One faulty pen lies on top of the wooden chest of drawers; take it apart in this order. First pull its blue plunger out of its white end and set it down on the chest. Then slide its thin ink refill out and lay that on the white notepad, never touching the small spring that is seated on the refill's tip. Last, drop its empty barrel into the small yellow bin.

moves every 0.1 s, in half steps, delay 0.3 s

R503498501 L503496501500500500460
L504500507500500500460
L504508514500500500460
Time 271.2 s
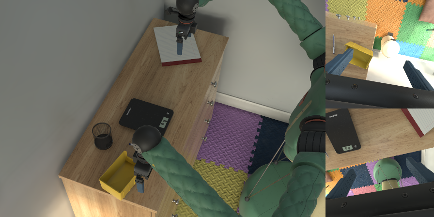C551 R529809587500600500534500594110e616772678 L496811429500600500466500406110e591799358

L503524531500500500460e478508511
L503540550500500500460e469516514
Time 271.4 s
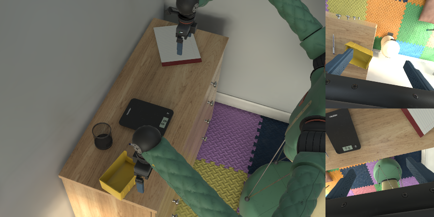C551 R529809587500600500534500594110e616772678 L495811429500600500466500406110e591799358

L503556566500500500466e465510519
L502562576
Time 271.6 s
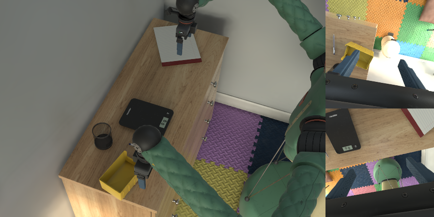C551 R529809587500600500534500594110e616772678 L496813431500600500466500406074e591799358

R504496502 L503564578
L504566580
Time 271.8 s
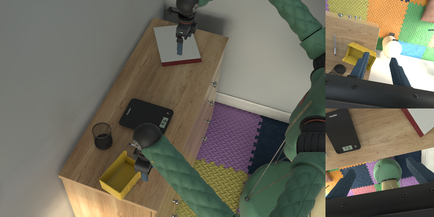C551 R529809587500600500534500594110e616772678 L495818437500600500466500406035e588801359

L502568581
L502568581501502502500e459478537
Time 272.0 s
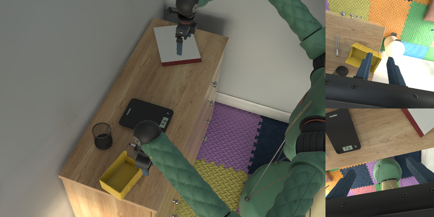C551 R529809587500600500534500594110e616772678 L495825445500600500466500406032e586801361

L501566579
L502566581
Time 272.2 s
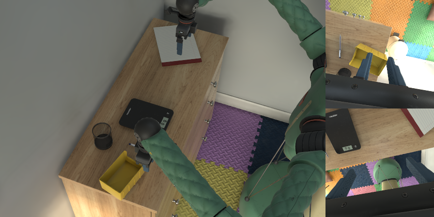C551 R529809588500600500534500594110e616771678 L495832453500600499466500406032e583800363

L501566579
L502568581e447482551
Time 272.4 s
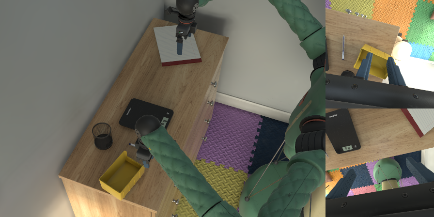C551 R529809588500600500534500594110e616772678 L495839461500600499465499406032e579798366

L502568581e446478557
L502566581
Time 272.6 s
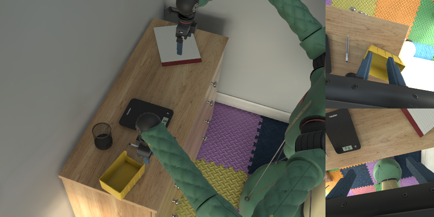C551 R529809588500600500534500594110e616772678 L495845467500600500465500406032e575797369

L502566581
L502566581
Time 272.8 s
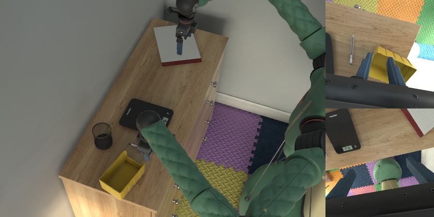C551 R529809588500600500534500594110e616771678 L495854477500600499465499406032e571795374

L502564576
L502558572500502500500e442524559
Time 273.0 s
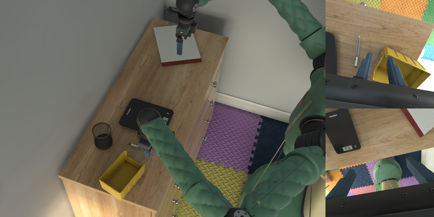C551 R529809588500600500534500594110e616771678 L495861485500600500465499406032e566793379

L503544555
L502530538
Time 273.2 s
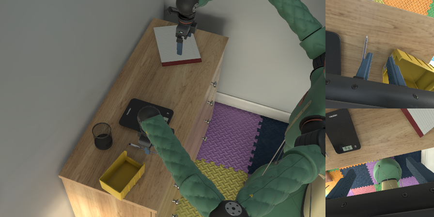C551 R529809588500600500534500594110e616771678 L494868493500600500465500406032e560793385

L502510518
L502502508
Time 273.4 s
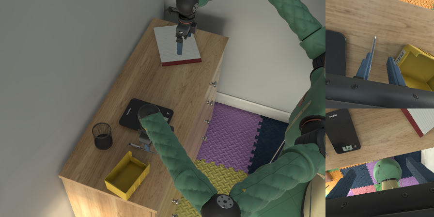C551 R529809588500600500534500594110e616771678 L494874500500600499464499407032e555794390

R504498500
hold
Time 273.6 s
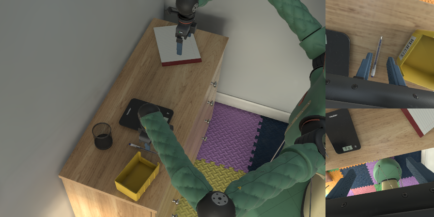C551 R529809587500600500534500594110e616771677 L494877503500600499464499407032e552795393

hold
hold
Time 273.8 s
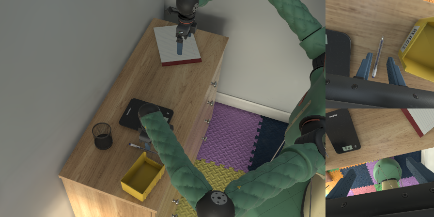C551 R529809587500600500534500594110e616771678 L494878504500600499464500407032e552796394

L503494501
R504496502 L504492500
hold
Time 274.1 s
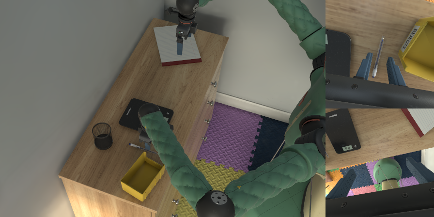C551 R529809587500600500534500594110e616771678 L494878504500600500464500407032e552796394

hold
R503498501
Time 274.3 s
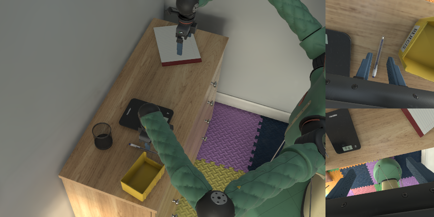C551 R529809587500600500534500594110e616771678 L494877504500600500464500407032e552796394

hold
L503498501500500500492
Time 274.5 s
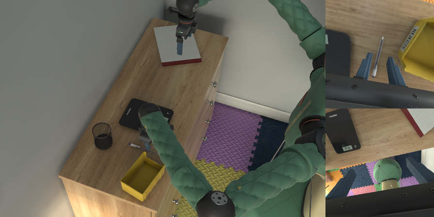C551 R529809588500600500534500594110e616771678 L494877503500600500464500407032e552796394

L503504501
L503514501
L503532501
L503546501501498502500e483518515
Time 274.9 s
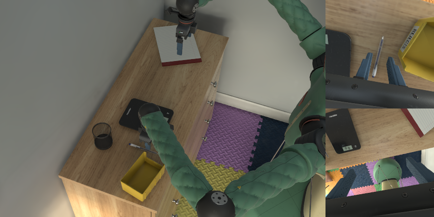C551 R529809587500600500534500594110e616771678 L494877503500600500464500407029e552796394

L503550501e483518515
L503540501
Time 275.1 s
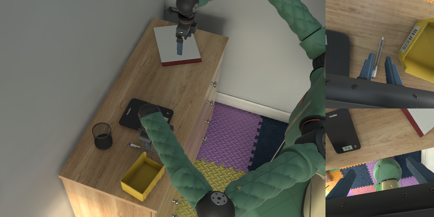C551 R529809587500600500534500594110e616771678 L494878503500600500464500407024e552796394

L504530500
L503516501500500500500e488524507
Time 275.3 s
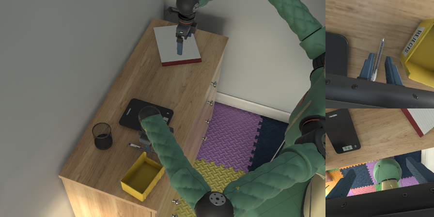C551 R529809587500600500534500594110e616771678 L494884503500600500465500406024e551798394

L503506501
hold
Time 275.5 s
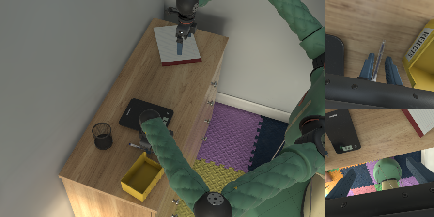C551 R529809587500600500534500594110e616771678 L494887503500600500465500406024e550799394

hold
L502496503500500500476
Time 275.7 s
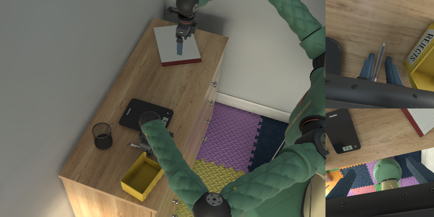C551 R529809587500600500534500594110e616771678 L495891503500600500465500406024e550801394

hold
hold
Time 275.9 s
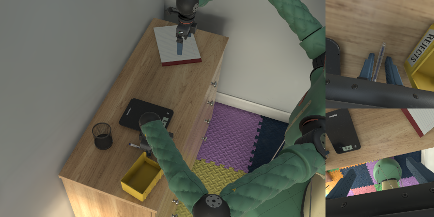C551 R529809587500600500534500594110e616771678 L495891503500600500465500406024e549802394

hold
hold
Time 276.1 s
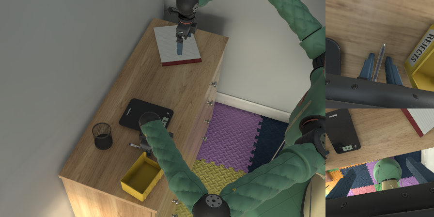C551 R529809587500600500534500594110e616771678 L495891504500600500465500406024e549802394

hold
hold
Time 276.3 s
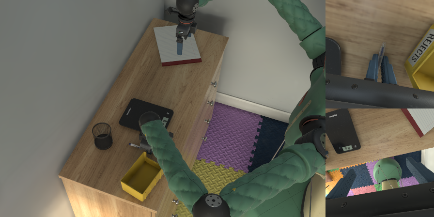C551 R529809588500600500534500594110e616771678 L495891504500600500465500406009e549802394

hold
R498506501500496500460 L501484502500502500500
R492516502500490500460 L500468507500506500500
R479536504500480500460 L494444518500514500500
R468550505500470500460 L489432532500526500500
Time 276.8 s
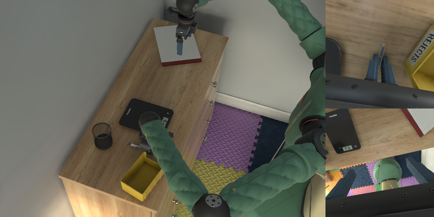C551 R529809587500600500534500594110e616771678 L495891504500600500465500406009e549802394

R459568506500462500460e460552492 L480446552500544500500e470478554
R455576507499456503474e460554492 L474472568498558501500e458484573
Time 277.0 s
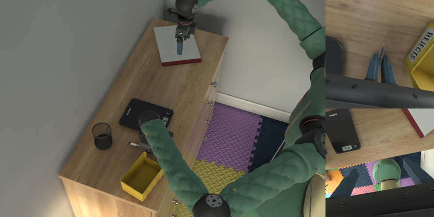C551 R528811587500600500531500595086e615773678 L494889504500600500463500407009e549801394

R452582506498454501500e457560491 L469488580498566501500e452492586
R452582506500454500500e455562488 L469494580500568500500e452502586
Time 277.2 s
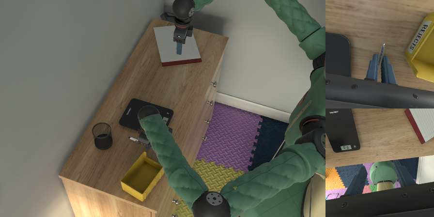C551 R525816588501600500522500598047e612777677 L493882507500600501456501410009e549799396

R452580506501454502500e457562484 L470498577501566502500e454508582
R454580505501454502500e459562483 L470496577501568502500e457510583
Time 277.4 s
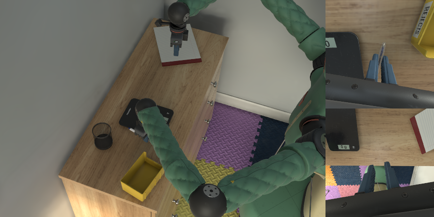C551 R520824588500600500507500600021e609781677 L490879513500600500439500421009e545797402

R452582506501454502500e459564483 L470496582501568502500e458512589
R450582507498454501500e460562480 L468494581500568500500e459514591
